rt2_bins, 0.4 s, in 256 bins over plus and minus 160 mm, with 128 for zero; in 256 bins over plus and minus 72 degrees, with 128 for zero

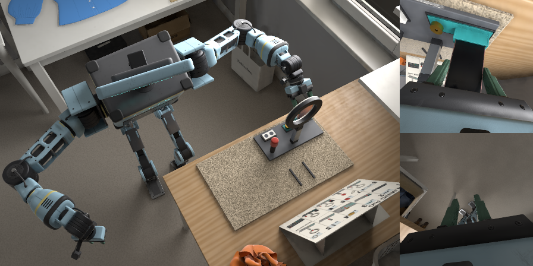R 501 -422 878, 0 0 -100, -51 -86 0, 34. L 403 628 882, 71 0 -70, 1 100 0, 70. Base. Camera 1034 -176 2267, -47 20 -86, 48 88 -5

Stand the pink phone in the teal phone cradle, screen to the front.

0 128 128 128 128 128 128 177 128 128 120 128 128 128 115 128 128 128
